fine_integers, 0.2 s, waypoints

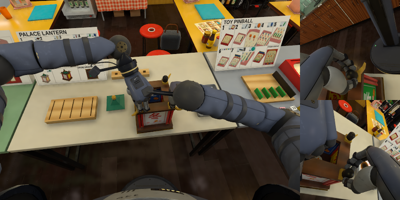R 430 -88 218, 0 1 -100, 99 -13 0, 18, tips 15 31 124, 23 64 125, 6 64 126, -10 43 56, -22 42 51. L 412 42 219, 0 -1 -100, 80 60 0, 17, tips 14 -29 124, 24 -60 126, 6 -63 125, -10 -43 56, -22 -42 51. Base. Head 0 56. Camera 122 0 694, 56 0 -83, 0 -100 0
42961,-8815,21831,-23551,-20690,-158,1773,1485,3125,12433,2342,6384,12491,636,6412,12553,-988,4348,5564,-2191,4210,5075,41236,4221,21890,14073,28021,-66,1725,1429,-2919,12438,2362,-6019,12583,586,-6269,12546,-991,-4280,5554,-2185,-4173,5063,0,0,0,-19,9784

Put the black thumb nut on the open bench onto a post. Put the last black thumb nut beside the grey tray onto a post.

42780,-8727,21817,-23600,-20733,-65,1824,1485,3025,12433,2342,6584,12491,636,6612,12553,-1000,4375,5546,-2157,4209,5074,41155,4237,21776,14213,27996,54,1721,1429,-2819,12438,2362,-6119,12583,586,-6369,12546,-1002,-4303,5521,-2116,-4093,5137,-2,-4,-2,-23,9783
